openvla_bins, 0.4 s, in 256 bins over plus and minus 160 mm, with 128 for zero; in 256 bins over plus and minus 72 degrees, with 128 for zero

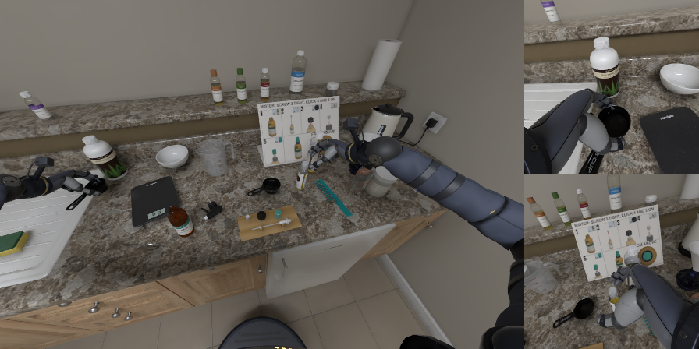R 177 -55 616, -68 41 60, 24 -66 71, 66, tips 15 6 125, 23 87 126, 7 87 125, -10 40 66, -22 39 60. L -630 46 662, 41 42 81, 56 58 -59, 57, tips 15 -11 124, 24 -83 125, 6 -82 125, -10 -43 56, -22 -41 51. Base. Head -3 45. Camera 1517, 0 -71 -71

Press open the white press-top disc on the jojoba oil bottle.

115 129 139 122 127 137 175 128 128 128 128 128 128 128 128 128 128 128 128 128 128 128 128 128 128 128 128 128 112 129 128 128 128 128 128 128 128 128 128 128 128 128 128 128 128 128 128 128 128
